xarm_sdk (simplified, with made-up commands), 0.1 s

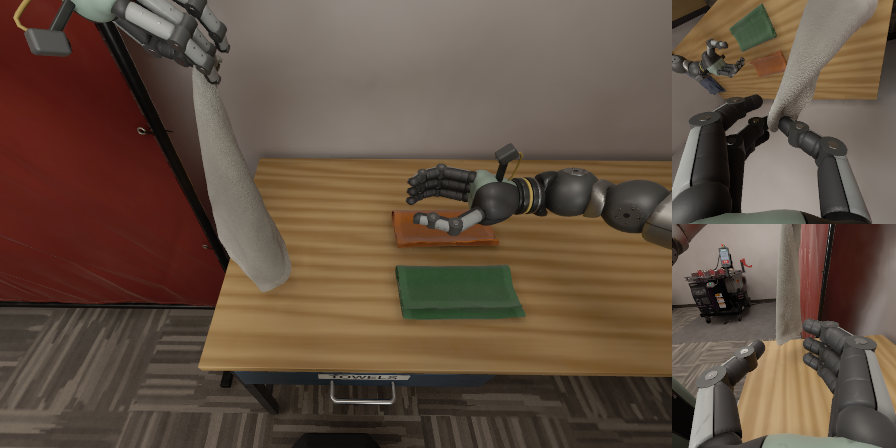R 486 -141 1091, 1 99 -12, 100 -1 1, 44, tips 0 -32 145, 23 30 147, 0 30 147, -23 30 147. L 527 169 1300, 28 -55 -78, 50 78 -37, 0, tips 0 2 141, 23 -33 147, 0 -14 148, -23 -24 147. Base. Head 0 49. Camera 132 0 1444, 66 0 -75, 0 -100 0
right.set_servo_cartesian([486.4, -140.9, 1090.9, 173.4, -83.1, 96.0])
right.set_gripper_position(298)
right.move_thumb(0.0, -31.7, 145.0)
right.move_index(23.0, 29.8, 146.8)
right.move_middle(0.0, 30.2, 146.7)
right.move_ring(-23.0, 30.3, 147.0)
left.set_servo_cartesian([527.1, 169.2, 1299.6, -154.6, 29.7, 160.5])
left.set_gripper_position(0)
left.move_thumb(0.0, 2.2, 141.4)
left.move_index(23.0, -32.6, 147.0)
left.move_middle(0.0, -14.1, 148.2)
left.move_ring(-23.0, -24.4, 146.6)
base.move(0.0, 0.0, 0.0)
head.move(0.1, 48.7)

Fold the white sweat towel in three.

right.set_servo_cartesian([486.4, -140.8, 1090.8, 173.5, -83.1, 95.9])
right.set_gripper_position(300)
right.move_thumb(0.0, -31.7, 145.1)
right.move_index(23.0, 30.2, 146.9)
right.move_middle(0.0, 30.5, 146.8)
right.move_ring(-23.0, 30.0, 147.1)
left.set_servo_cartesian([527.4, 168.9, 1299.9, -150.4, 25.5, 169.0])
left.move_thumb(0.0, -9.4, 134.9)
left.move_index(23.0, -32.9, 147.0)
left.move_middle(0.0, 3.0, 141.4)
left.move_ring(-23.0, -24.5, 146.5)
base.move(0.0, -0.1, 0.0)
head.move(0.1, 48.8)
